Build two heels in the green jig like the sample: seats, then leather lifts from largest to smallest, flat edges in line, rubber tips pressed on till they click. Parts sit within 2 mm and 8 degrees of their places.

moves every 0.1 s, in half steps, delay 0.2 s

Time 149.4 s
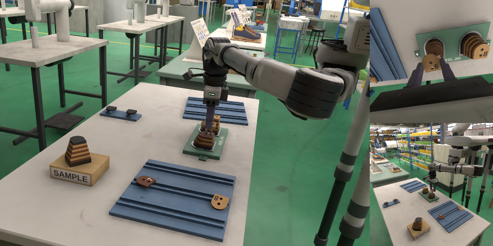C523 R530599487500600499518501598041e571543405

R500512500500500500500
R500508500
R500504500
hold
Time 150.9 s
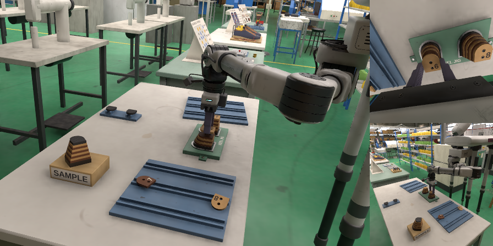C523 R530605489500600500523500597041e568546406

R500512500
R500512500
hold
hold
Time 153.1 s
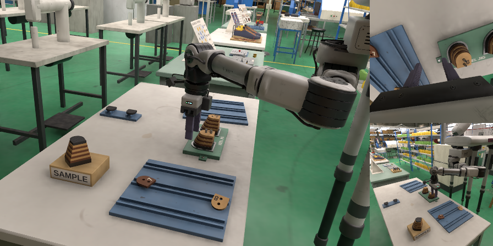C523 R514601467500600500534500594051e577547401

R435514408499512503500
R434514410499512503500
R435514412498512501500
R440518418498510501500
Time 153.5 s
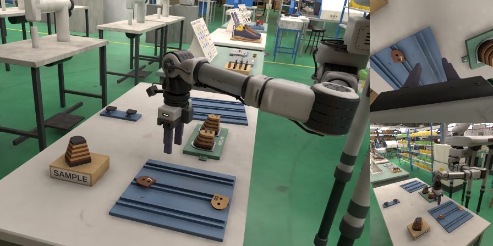C523 R501604448500600500542500591051e578550400

R450522429500508500500
R466524455501506502500
R483524480
R495516494
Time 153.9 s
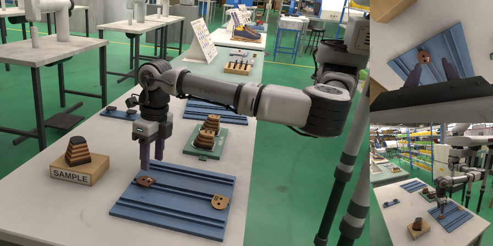C523 R489607431501600500548499588051e575551402

R497506499498500501500
hold
hold
R500500500
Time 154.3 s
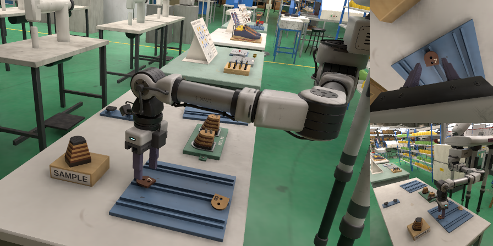C523 R487611428500600500550500587051e574553402

hold
R500504500
R501510502
R501518502
R500526500
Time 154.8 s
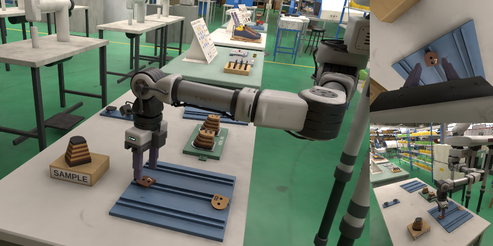C523 R487611429500600500550500587051e574553402

R500528500
R500524500
R500514500
R500506500
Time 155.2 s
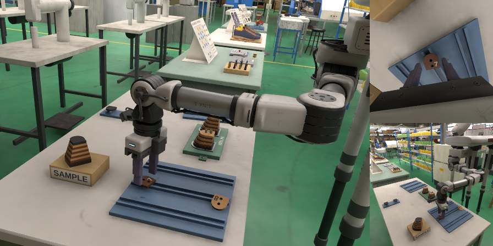C523 R487616429500600500550500587051e574555402

hold
R500500500500500500479
hold
hold
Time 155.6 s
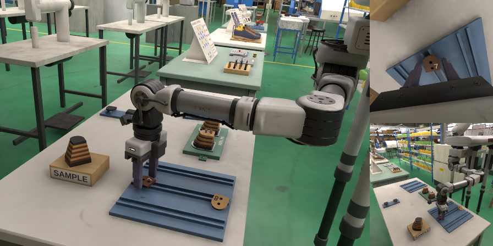C523 R487618429500600500550500587051e574556402

hold
hold
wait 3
R500488500
R501474502500498500500
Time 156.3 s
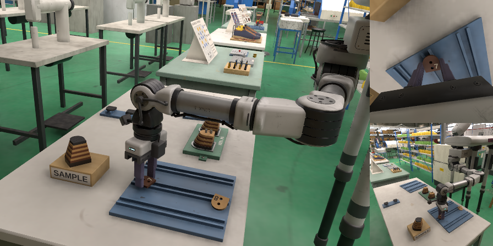C523 R487617429500600500550500587039e574556402

R507452510500496500500
R516442523500494500500
R534450550500490500500e511482495
R553468572500488500500
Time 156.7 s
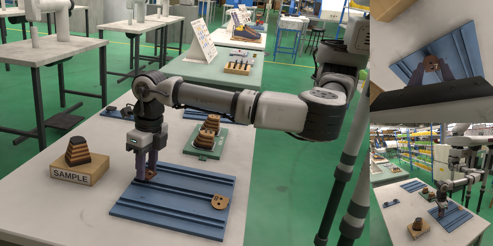C523 R488611430500600500548500588039e574554402

R563482587499490498500
R563486589501490497500
R564488591501488497500
R563488589502488499500
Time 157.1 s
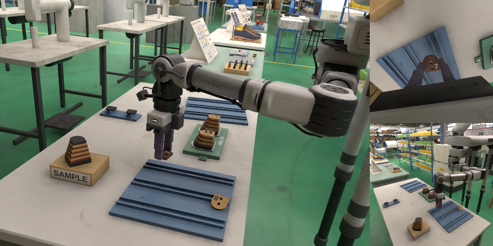C523 R498604445500600499541501591039e578550400

R563486589502490499500
R563486589502490499500
R564486591500490500500
R564486591500488500500e472488516
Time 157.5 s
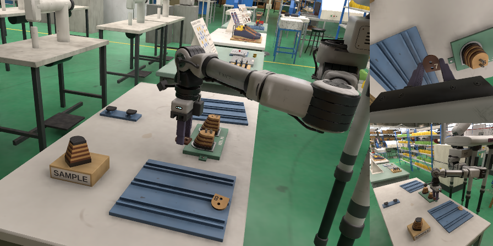C523 R513601465500600500533500594039e577547401

R563486587501488497500e467490519
R557490581501490497500e464494521
R544502563502494499500e471498517
R528514542500496500500
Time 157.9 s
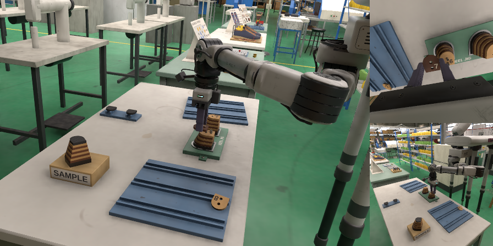C523 R526598483500600500525500597039e571544405

R514518520
R505518506
R500512500
R500508500
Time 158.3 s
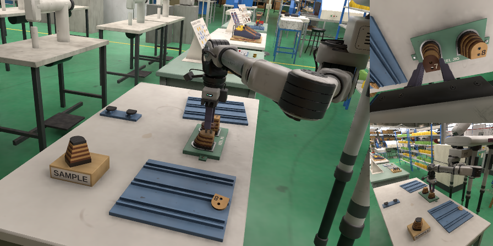C523 R530601489500600499524501597039e568545407

hold
hold
hold
hold
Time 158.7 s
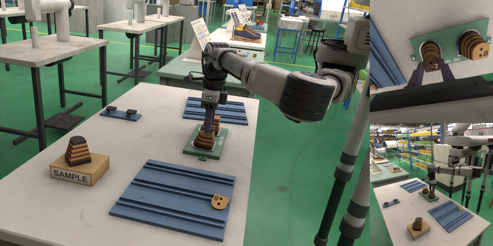C523 R530603489500600500524500597039e568546406

R500502500
R500506500
R500510500
R500510500
R500512500
R500512500
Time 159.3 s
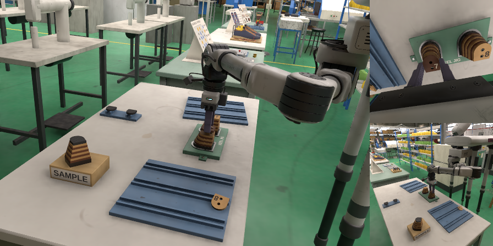C523 R530604489500600500524500597039e568546406

R500512500
R500508500
hold
R500502500
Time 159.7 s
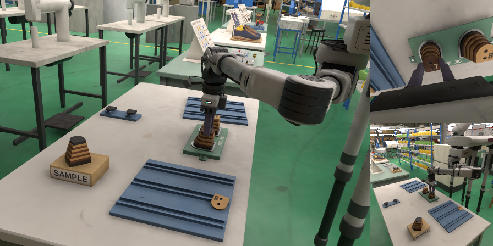C523 R530606489500600500524500597039e568547406

hold
hold
R500500500500500500510
hold
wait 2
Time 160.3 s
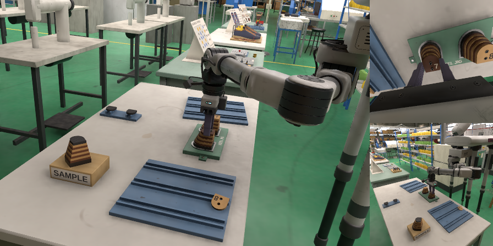C523 R530607489500600500524500597039e568547406

hold
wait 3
R500488500
R500476496500496500500
R501470470500480500500
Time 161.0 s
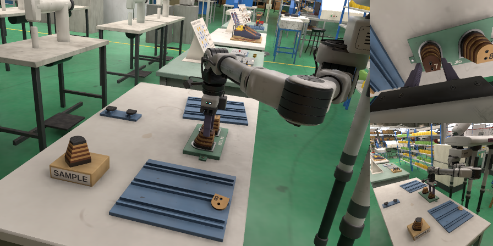C523 R530606489500600500524500597049e568547406

R503472449500466500500
R503482458500472500500e546466476
Re523442497
R499500498e511432508
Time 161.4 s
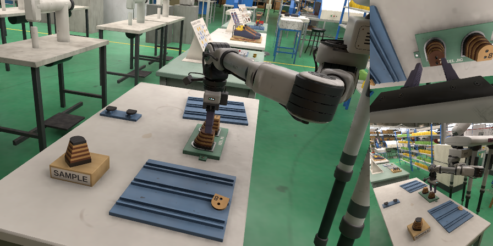C523 R530601483500600500511500599049e573545403

Re510432511
Re511434512
R501500479502490499500e527444504
R504502437502468499500
